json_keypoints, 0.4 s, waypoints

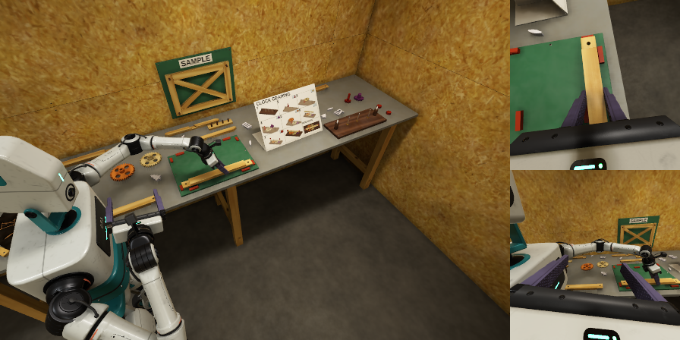R 270 14 387, -4 99 -16, 98 0 -21, 128. L 666 323 44, 44 2 -90, 1 -100 -1, 39. Base. Camera 435 -634 1063, 27 63 -73, 91 -42 -3
{"right": {"points": [274.6, -104.3, 406.5, 197.6, 13.8, 402.8, 342.2, 14.3, 371.2]}, "left": {"points": [613.2, 320.7, 151.3, 666.6, 293.1, 43.3, 665.8, 352.4, 44.0]}, "base": [0.0, 0.0, 0.000]}

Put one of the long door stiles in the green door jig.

{"right": {"points": [274.3, -104.5, 406.5, 197.3, 13.6, 402.8, 341.9, 14.1, 371.3]}, "left": {"points": [613.0, 319.6, 149.9, 667.5, 311.4, 42.8, 667.2, 331.7, 43.0]}}
